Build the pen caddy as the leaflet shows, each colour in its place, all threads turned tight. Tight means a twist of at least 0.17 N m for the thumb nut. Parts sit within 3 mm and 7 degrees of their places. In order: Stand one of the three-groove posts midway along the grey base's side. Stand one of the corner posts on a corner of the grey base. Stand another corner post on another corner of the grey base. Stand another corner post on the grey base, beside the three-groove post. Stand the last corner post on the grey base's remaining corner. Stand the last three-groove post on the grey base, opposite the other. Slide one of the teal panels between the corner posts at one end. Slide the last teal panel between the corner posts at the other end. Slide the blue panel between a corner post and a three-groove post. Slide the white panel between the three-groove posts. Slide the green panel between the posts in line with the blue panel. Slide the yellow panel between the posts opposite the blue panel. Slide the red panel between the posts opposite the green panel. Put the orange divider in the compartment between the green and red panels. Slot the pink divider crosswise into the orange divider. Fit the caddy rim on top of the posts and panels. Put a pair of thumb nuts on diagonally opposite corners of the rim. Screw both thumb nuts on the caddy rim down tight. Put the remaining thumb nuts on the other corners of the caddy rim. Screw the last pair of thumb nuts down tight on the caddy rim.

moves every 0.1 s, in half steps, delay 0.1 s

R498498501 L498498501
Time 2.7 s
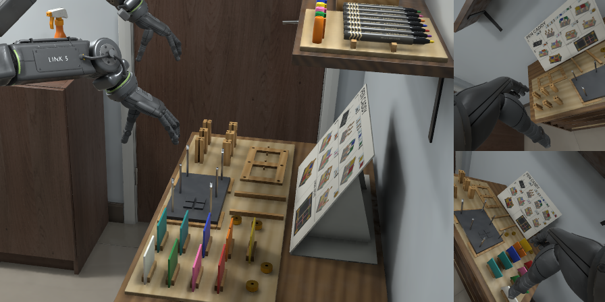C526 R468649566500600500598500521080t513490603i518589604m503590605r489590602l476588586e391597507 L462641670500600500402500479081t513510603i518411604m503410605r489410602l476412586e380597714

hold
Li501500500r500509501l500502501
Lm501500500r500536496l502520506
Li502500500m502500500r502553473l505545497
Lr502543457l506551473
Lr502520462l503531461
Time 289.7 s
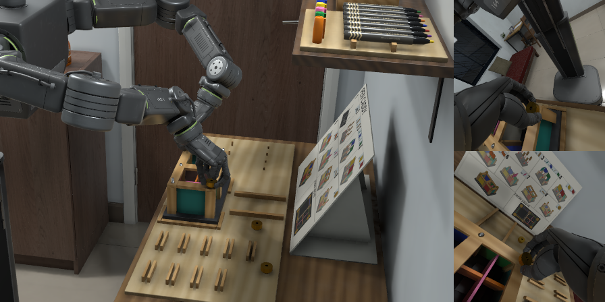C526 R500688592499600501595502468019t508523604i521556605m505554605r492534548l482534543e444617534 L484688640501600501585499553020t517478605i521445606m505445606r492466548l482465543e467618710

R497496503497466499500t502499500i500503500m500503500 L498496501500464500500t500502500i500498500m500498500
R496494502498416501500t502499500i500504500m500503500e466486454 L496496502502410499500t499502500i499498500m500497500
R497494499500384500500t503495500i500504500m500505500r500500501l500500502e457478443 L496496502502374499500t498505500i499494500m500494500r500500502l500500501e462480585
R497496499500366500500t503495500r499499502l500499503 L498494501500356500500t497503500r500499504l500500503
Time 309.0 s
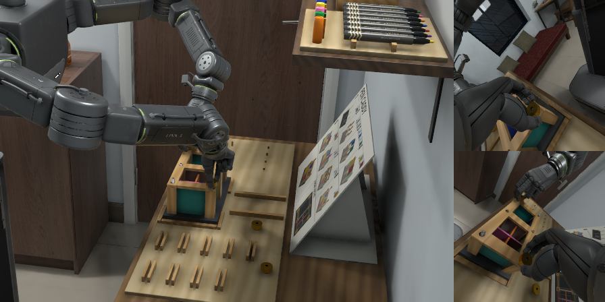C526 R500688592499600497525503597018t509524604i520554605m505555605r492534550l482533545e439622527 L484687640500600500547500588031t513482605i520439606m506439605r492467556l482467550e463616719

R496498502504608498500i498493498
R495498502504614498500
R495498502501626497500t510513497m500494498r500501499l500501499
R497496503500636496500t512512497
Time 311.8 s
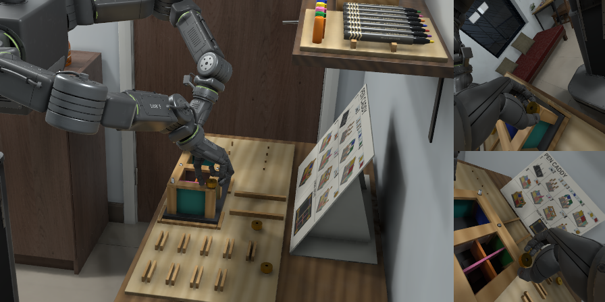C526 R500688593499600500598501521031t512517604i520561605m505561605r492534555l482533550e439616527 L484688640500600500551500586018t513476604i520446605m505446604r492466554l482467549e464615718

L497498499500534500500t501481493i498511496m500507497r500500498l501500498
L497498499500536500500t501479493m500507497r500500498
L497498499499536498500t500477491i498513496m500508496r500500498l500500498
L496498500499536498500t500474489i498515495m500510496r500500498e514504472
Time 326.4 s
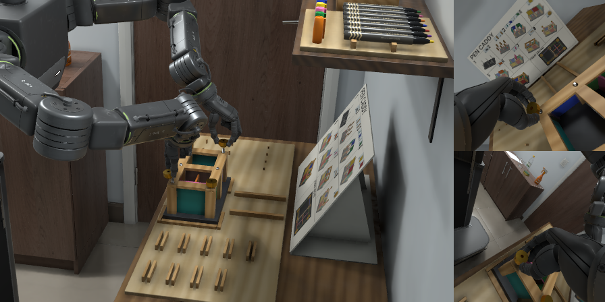C526 R478683596500600500479500598012t513526604i520556606m505546602r492536548l482535543e434625522 L506683637500600500401500514018t512476604i520446605m505446605r491464547l482465543e467614711

Rt502507498i498491497r500501499
Rt502506499i499491498m500502501
Rt502506499i499492498
Rt501506499r500500501l500500501
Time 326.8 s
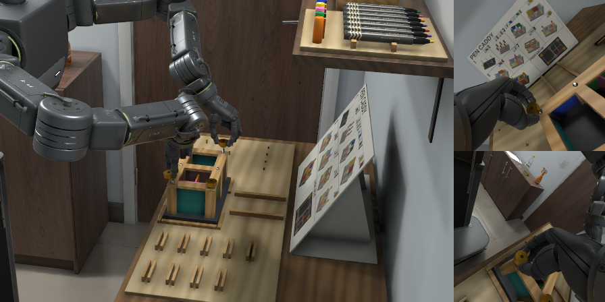C526 R478684595500600500479500598014t513525604i520555606m505547603r492536547l482535543e434625522 L506683637500600500401500514018t512476604i520446605m505446605r491464547l482465543e467614711

Rt501506499i499493498m500501501r500499501l500499501
Rt501505499m500501501r500499502
Rt501504499i499495499m500502501r500499502l501499502
R501498502499500507500t501503499r500499502l501499502
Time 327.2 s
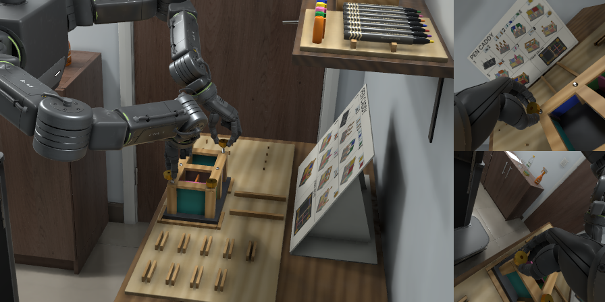C526 R478684595500600500479500598015t513524605i520554606m505549604r492535549l482534544e434625522 L506683637500600500401500514018t512476604i520446605m505446605r491464547l482465543e467614711

R506496504498500514500t500503499i499496499r500499503l501499503
R510496507498498521500t500503499m500501500
R510498508497498523500t501505499i499495499
R510500507497500523500t501508498m500499499
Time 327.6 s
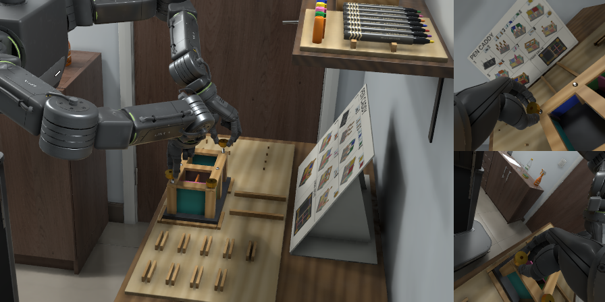C526 R479683596492600499479499598017t513523605i520554606m505550605r492534552l482533547e436626524 L506683637500600500401500514018t512476604i520446605m505446605r491464547l482465543e467614711

R510500507496500521500t502510498i499493498m500497499r500501498l500501499
R506500504498500514500r500500498l500500498
Rr500500498l500500498
Rt501507498r500500498l500500498
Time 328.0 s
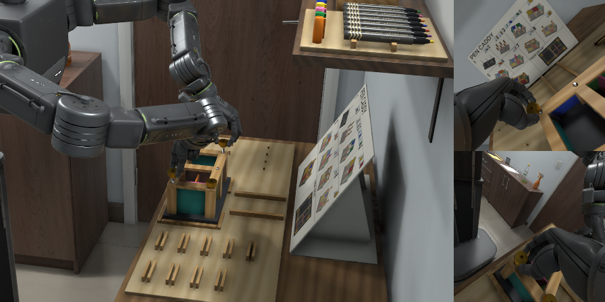C526 R480684597481598497479499598014t513525604i520555606m505548604r492535550l482534546e440627529 L506683637500600500401500514018t512476604i520446605m505446605r491464547l482465543e467614711

R498498501t501505498i499493498m500501500l500501499
Rt501504499i499494498m500502501
Rr500500501l500500501
R498500501t502508498i499493498m500499500 L498500501
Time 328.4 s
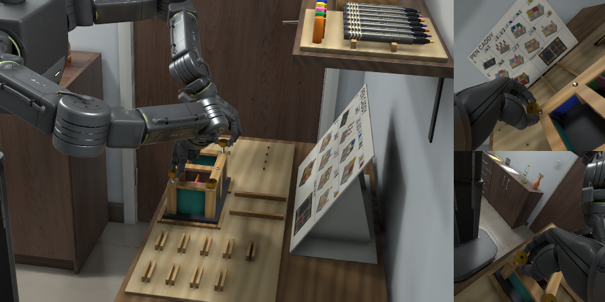C526 R480684597480598497479499598015t513524604i520554606m505549604r492535549l482534544e440627530 L506683637500600500401500514018t512476604i520446605m505446605r491464547l482465543e467614711

R496504502t502511498i499493498r499501500l500501500 L500504500
R496508502501500502500r499501498l500501499 L499508498501500497500
R496510500t502509498l500501498 L497510499
R497510499t502507498i499493498 L497510499
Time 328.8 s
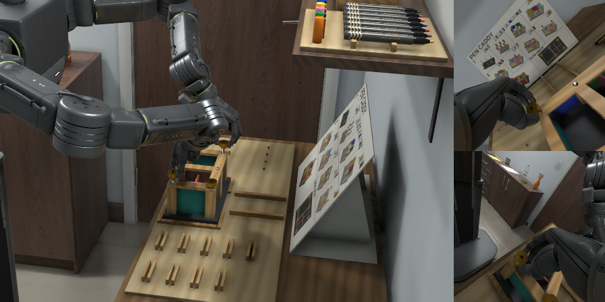C526 R480684597480598497479498598013t513525605i520555606m505548604r491536548l482535544e440627530 L506684637500600500401500514018t512476604i520446605m505446605r491464547l482465543e467614711

R498508501t501504499i499494499m500501500l501500500 L498508501i498508498m501507498
R496508502t500501500i500498500r500499501l501499501 L498508501
R496498502m500501501r500499503l500499502 L498496501
Rt500501500m500501501l500499503
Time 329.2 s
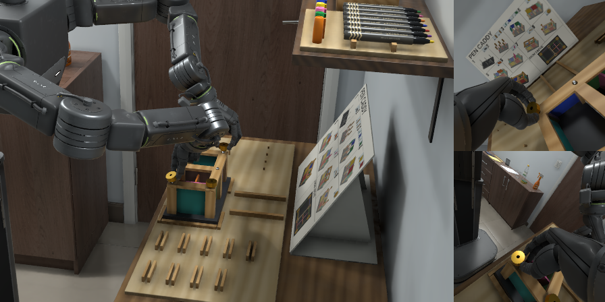C526 R480685597480598498479498598009t512528604i520551605m505548604r491535548l482534544e441628530 L506686637501600500401501514017t512476604i520446606m506446605r491464547l482465543e467616711

Rt501501500r500500503
hold
hold
hold
Rt502501500i500499500r500499501l500500501 L496500502
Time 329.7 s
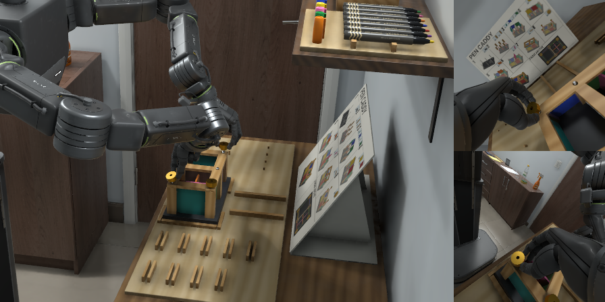C526 R480685597480598497479498598010t512527604i520551605m505549605r491535552l482534547e441628530 L506685637501600500401501514018t511476604i520446606m506446606r491464547l482465543e467615711

R495500498499502498500t502500500m500501500 L496502500
R495502498 L496506500
R495506498t501500500r500500501 L497508499
R495508498l501499501 L497508499
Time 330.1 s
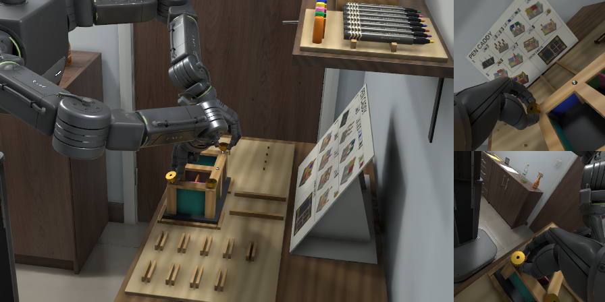C526 R480685597480598497480498598011t512527604i520551606m505550605r491534553l482534548e440628530 L506686637501600500401501514018t511476604i520446606m506446606r491464547l482465543e467616711

R495510498 L497506499
R497498499t501500500r500500501 L498496501t503484495
hold
L498496501
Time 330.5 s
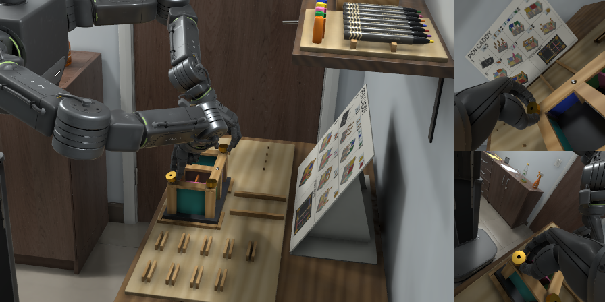C526 R480686597480598497480499598012t512526604i520552606m505550605r491534554l482533549e440628530 L506686637501600500401501514018t512476604i520446606m506446606r491464547l482465543e467616710

hold
hold
hold
Rt501500500
R495502498 L497498499498502501500
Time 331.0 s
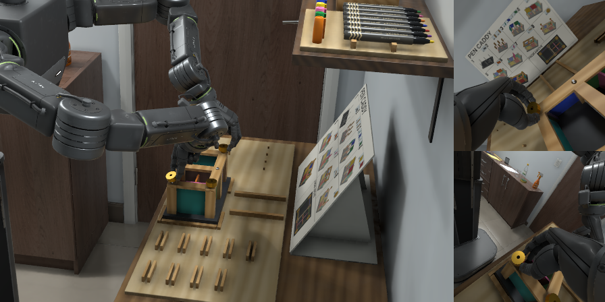C526 R480685597480598497480499598012t512526604i520552606m505550605r491534554l482533549e440628530 L506686637501600500401501514018t513476604i520446606m506446606r491464547l482465543e467616711

R495506498 L497500499
R495508498l500500501 L497502499
hold
R497506497501498502500 L497502499
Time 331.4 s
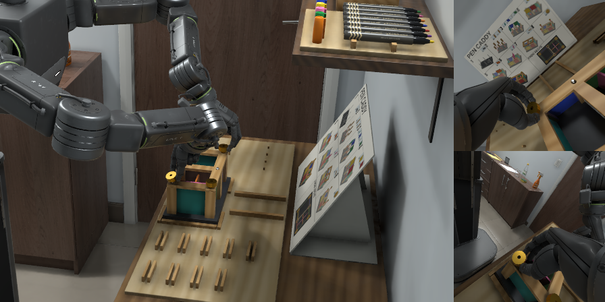C526 R480686597480598497480499598013t512526604i520552606m505550605r491534554l482533549e440629529 L506687637501600499401501515018t513476604i520446606m506446606r491464547l482465543e467616711

R497498499500500500500 L497498499
hold
hold
hold
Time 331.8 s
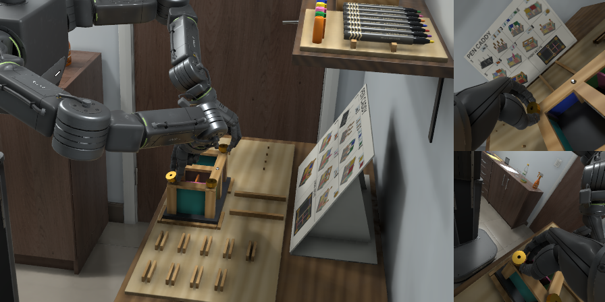C526 R480686597480598497480498598013t512525604i520553606m505550605r491534554l482533549e440629530 L506687637501600499401501515018t513476604i520446606m506446605r491464547l482465543e467617711

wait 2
R497500499501498502500
R497502497
R497504499
R497506499
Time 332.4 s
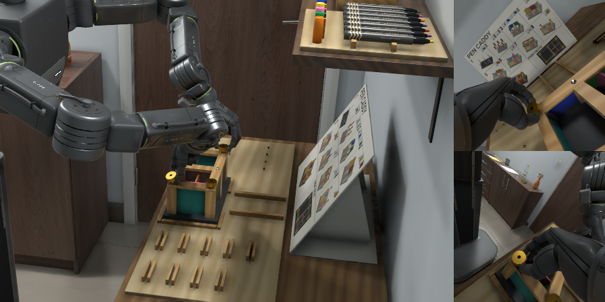C526 R480686597479598498479498598013t512525604i520553606m505550605r491534554l482533549e440629530 L506687637501600499401501515018t513476604i520446606m506446605r491464547l482465543e467616711

R497506499502500499500
hold
hold
hold
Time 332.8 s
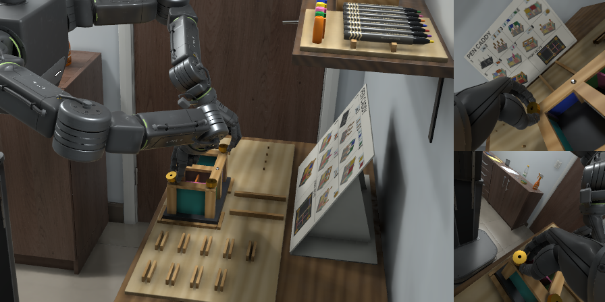C526 R480686597479598498479497598013t512525604i520553606m505550605r491534554l482533549e440629530 L506687637501600499401501515018t513476604i520446606m506446605r491464547l482465543e467616711

R497498499
hold
hold
hold
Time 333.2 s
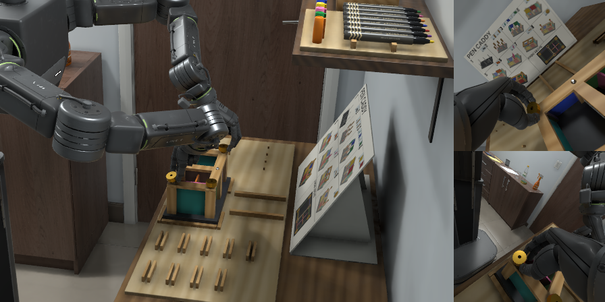C526 R480686597479598498479497598014t512525604i520553606m505550605r491534554l482533549e440629530 L506687637501600499401501515018t513476604i520446606m506446605r491464547l482465543e467617711

R497498499
hold
Lt501484495i499509497m499509496
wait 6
Ri500499500
Rt501500500i500499500
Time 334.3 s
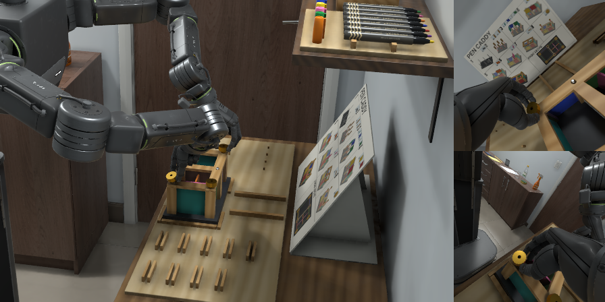C526 R480686597480598498479497598014t512525604i520553606m505550605r491534554l482533549e440629530 L506687637501600499401501515017t512476604i520446605m505446605r491464547l482465543e467617711

Rt500499500i500501500m500501500
Rt500498500i500501500m500502500
Rt500497500i500502500m500503500
Rt500497500i500503500m500503500
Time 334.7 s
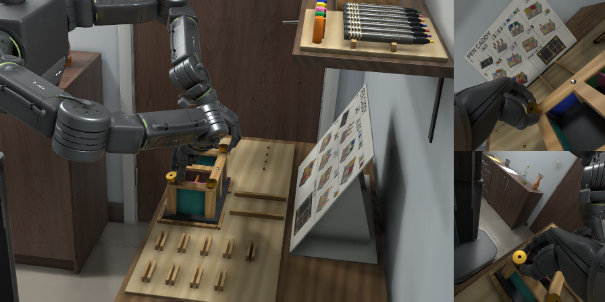C526 R480686597479598498479497598016t511524604i520554606m505551605r491534554l482533549e440629530 L506687637501600499401501515017t512476604i520446605m505446605r491464547l482465543e467617711

Rt500493500i500508499m500509500
Rt501492500i500509499m500511500r500500501
Rt501495500
Ri500503500
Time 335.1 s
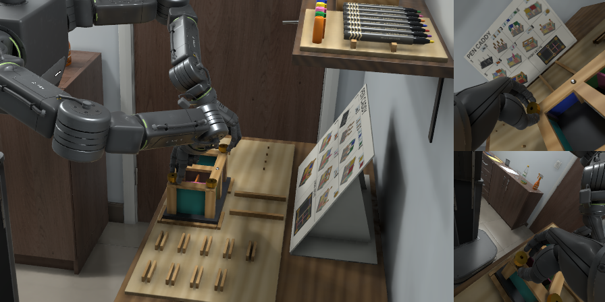C526 R480686597480598498479497598033t512516604i520562605m505561605r491534555l482533550e440629530 L506687637501600499401501515017t512476604i520446605m505446605r491464547l482465543e467617711

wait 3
Ri500499500
hold
hold
R490502498504466489500t500501500e513492514 Lt502483495i498509497
R485506496508432479500t501506500i499497500m500498500e524470524 Lm500509496
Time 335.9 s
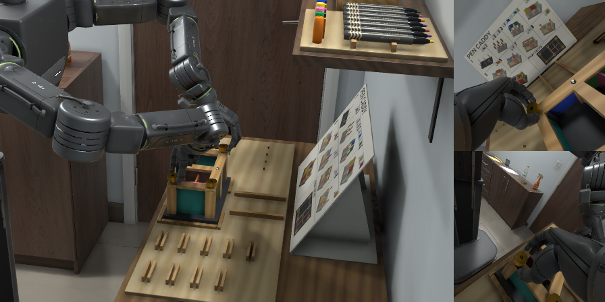C526 R480686597480598498478497598035t512515604i520563605m505564605r491534555l482533550e440629530 L506687637501600499401501515017t512476604i520446605m505446605r491464547l482465543e467617711

R480506496510406469500t500502500i500498500e528448529
R480504494512404468500t500504500i500497500e529440531
R484500494510428478500t501509498i500495499m500495499r500500498l500500499e523452527
R489498496506460489500t500504500i500495500m500496500r500500501l500500501
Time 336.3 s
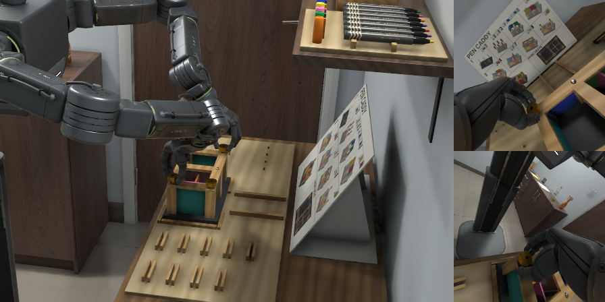C526 R478687596497600498435499576029t513520604i520560605m505562605r491534555l482533550e444623533 L506687637501600499401501515017t512477604i520446605m505447605r491464547l482465543e467617711

Rt500503500i500495500m500496500r500500501l500500501
Rt500496501m500497501
Rm500496500
Rt500505499m500499500l501500499
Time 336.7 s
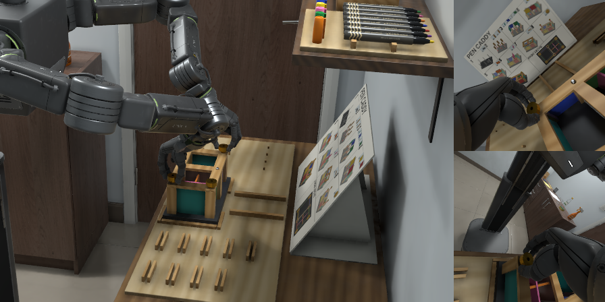C526 R477687596500600500427500568023t513520605i520555605m505556605r491534556l482533550e445619535 L506687637501600499401501515017t512476604i520446605m505447605r491464547l482465543e467616711

Rt501512498i499496499m500497499r500500497l501500498
Rt501516496i499493498m500495498
Rl501500498
Rt501515495i499491497m499492497r500500498l501500498
Rr500500498
R498498501500504500500t501515495r500500498l500500498 L498498501500504500500t502484495m500508497
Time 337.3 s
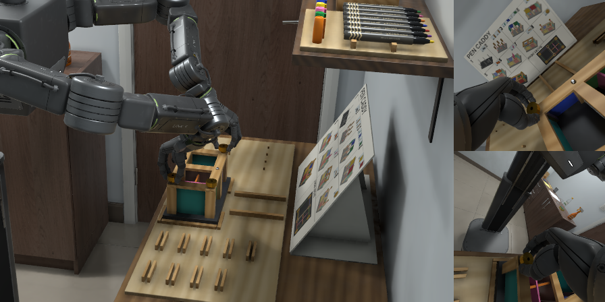C526 R477687595500600500427500568018t513524604i520554605m505555605r492534552l483533547e445619535 L506687637501600499401501515017t512476604i520446605m505447605r491464547l482465543e467616711

R498498501500524500500t501516495r500500498l500500498 L498500501500522500500t501487497i499507498m500507498
R497498499499552498500r500500498l500500498 L498502501502548499500t501489497i499506498m500506498
R497498499499590498500i498491497r500500498l500500498e458486446 L498502501503586501500t501490497i499505498m501505498e483482534
R497498499500618500500t502517495r500501498l500501498 L496502500501614502500t501491498i499504499
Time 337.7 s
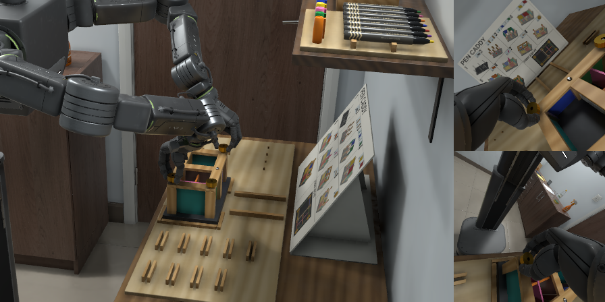C526 R477687595500600499440501580018t512524604i520554605m504555605r492534550l482533545e444619533 L506687637500600500405500530018t512477604i520446605m505447605r491464547l482465543e466616713

R498498501502620499500 L496502500498616501500t500492498m500504498e491452513
R498498501503610501500 L498500501497606499500t501489498i499507499m500507498
R498498501502600499500 L501500502497592497500t502488497i499508498m500509497e502488495
R500498500502588499500t501516495r500501499l500501500 L503500501497580497500t503487497i499509498m500510497e498534510
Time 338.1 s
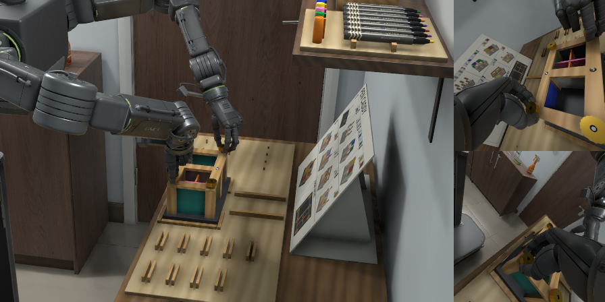C526 R477688595500600499500501600018t513525604i520555605m504555605r492535548l482534543e435614523 L506687637499600501441499581018t511476604i520445606m505445605r491464547l482465543e464610716

R498498501502574499500e500424515 L500500500497570499500t502488497i499507498m500508498
R500498500502564499500e511410534 L500500500498564501500t501490497i499506498m500506498e499570507
R497498499502558499500e511424534 L498500501498560501500t500492498i499505499m500504499
R496498502501556502500t501515496i499490498r500501499l500501499e500484504 L498500501498556501500t499494498i499503499m500503499r500500501
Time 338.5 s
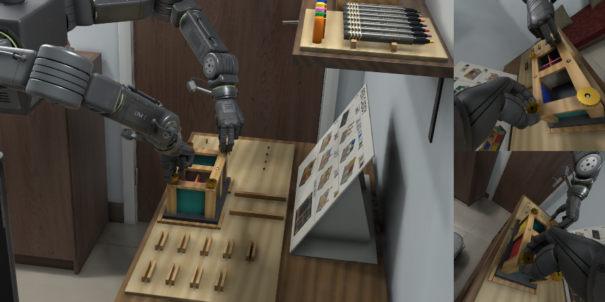C526 R477688595500600499542501591018t513525604i520555605m504555605r492535548l482535543e434602524 L507687637500600501477500597018t513477605i520446605m506447605r491464547l482465543e464615717

R495500502501564502500e480562465 L498500501498564501500t499495499m500502499l500501501
R496500500500594500500 L497502499500590500500r500501502l500501502
R500498496499624498500t504513496i499494498m501495498 L496502500500610500500t499497499i499503499m500502499l500500501
R505498496500648496500t506509497i499495498m501495498 L496500500498610501500t499499500i500501500m500500501r500500499l500499499
